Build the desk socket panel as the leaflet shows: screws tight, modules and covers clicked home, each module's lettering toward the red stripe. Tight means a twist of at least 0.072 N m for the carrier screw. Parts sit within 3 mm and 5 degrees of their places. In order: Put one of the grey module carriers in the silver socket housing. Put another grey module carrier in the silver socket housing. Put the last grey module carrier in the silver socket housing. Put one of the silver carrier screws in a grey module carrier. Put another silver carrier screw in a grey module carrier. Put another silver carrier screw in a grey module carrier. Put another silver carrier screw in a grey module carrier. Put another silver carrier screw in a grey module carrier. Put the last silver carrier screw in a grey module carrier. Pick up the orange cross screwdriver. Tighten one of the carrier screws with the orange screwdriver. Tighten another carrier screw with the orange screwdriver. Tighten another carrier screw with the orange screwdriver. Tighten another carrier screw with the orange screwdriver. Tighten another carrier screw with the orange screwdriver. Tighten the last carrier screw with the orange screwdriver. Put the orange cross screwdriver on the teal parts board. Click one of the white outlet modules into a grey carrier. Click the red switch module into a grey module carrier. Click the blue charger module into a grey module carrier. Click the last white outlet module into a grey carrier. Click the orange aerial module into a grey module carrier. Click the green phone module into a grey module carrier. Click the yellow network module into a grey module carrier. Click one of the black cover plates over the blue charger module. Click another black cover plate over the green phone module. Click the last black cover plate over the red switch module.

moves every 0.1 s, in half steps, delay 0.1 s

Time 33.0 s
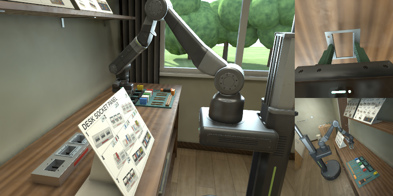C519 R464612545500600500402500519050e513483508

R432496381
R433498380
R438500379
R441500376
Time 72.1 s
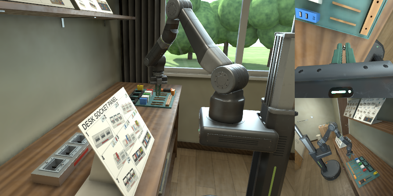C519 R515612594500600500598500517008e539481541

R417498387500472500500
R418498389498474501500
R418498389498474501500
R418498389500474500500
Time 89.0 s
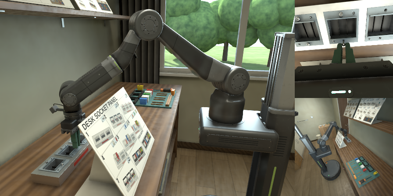C519 R429620447500600500520500598008e500500452

R500506500
R501502502
R504500502
R504502502
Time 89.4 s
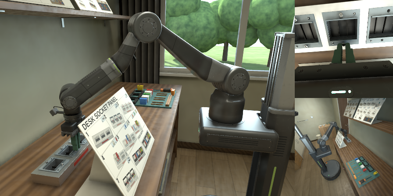C519 R428622447500600500520500598008e499502452

R501502502
R501502502
R503500500
R503504500
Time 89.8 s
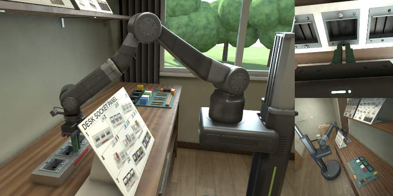C519 R428622447500600500520500598008e498502452

R503506500
R501504502
hold
hold
R501500502500500500513
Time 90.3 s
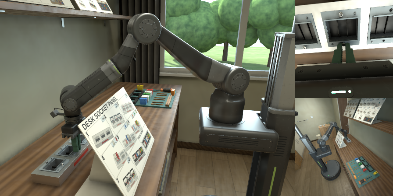C519 R429623447500600500520500598008e498503452

hold
hold
hold
hold
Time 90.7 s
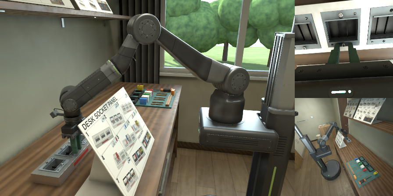C519 R428624447500600500520500598021e498503452

hold
hold
R502484503
R504470509500502500500
R517462545500508500500
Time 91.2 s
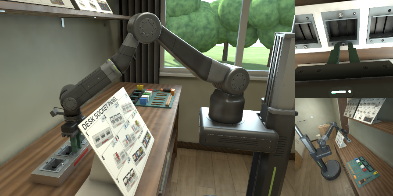C519 R428622448500600500520500598021e498503452

R527462585500514500500
R534472615498518501500
R539486624500520500500
R541494627500522500500
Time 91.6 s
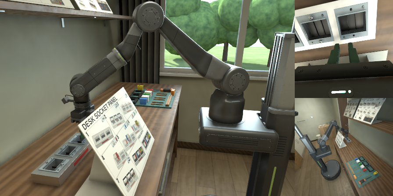C519 R434615467500600499531501595021e502494462

R543494626500522500500
R547494625502520499500
R548494622502520499500
R552496621500524500500
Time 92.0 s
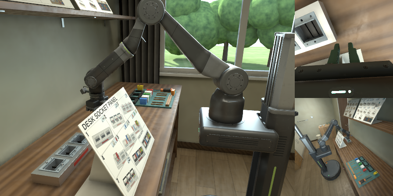C519 R444614495500600500546500589021e504488477

R554496620501524502500
R560498618502524499500
R563498616502526499500
R566498613500526500500
